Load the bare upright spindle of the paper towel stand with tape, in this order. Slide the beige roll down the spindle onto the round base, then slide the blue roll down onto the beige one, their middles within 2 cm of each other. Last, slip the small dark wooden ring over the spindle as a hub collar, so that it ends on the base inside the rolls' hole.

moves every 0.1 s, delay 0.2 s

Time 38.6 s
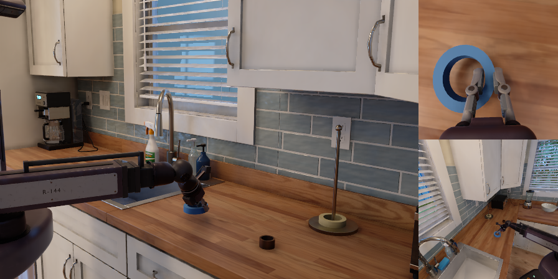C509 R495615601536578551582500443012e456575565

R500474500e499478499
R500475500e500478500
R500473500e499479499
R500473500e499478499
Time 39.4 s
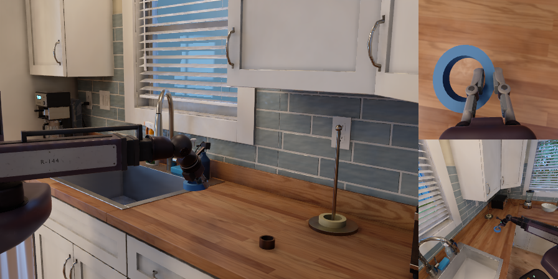C509 R495594601536577552582500443012e456555565

R500473500e500478500
R500474500e500479500
R500474500e500478500
R500473500e500478500
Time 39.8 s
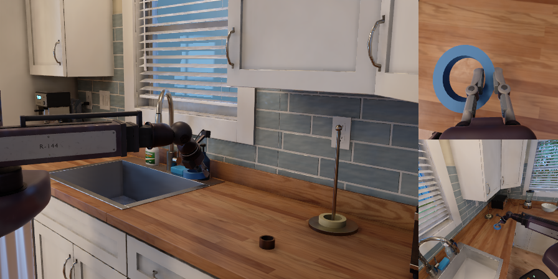C509 R495584601536577552582500443012e456545565

R501474500e500478500
R501474500e500479500
R500474500e500479500
R500476500e500478500
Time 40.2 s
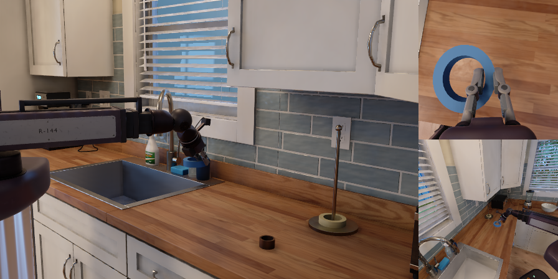C509 R495574601536577552582500443012e456535565

R500480500e501479502
R500486500e501484502
R500492500e500492500
hold
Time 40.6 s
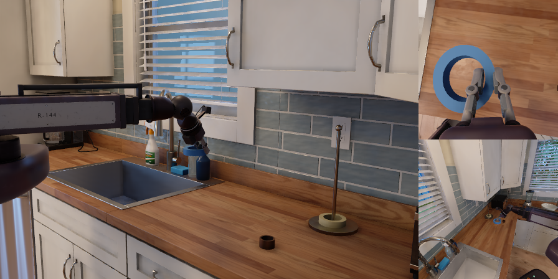C509 R495565601536578551582500443012e456526565

hold
R506499500501501499500
R514498500502503499500
R525495500504505498500
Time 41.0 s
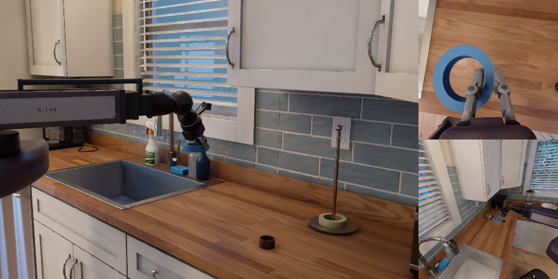C509 R496564601536578551582500443012e457526565

R536493499505508496500
R544491498506509495500
R548489497507510494500
R550488495507510493500
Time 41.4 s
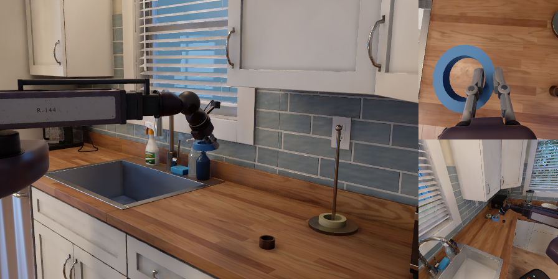C509 R508562601544573552576500436012e466526565

R550488493506510493500
R549488492506510493500
R548488491506510493500
R548488489506510493500
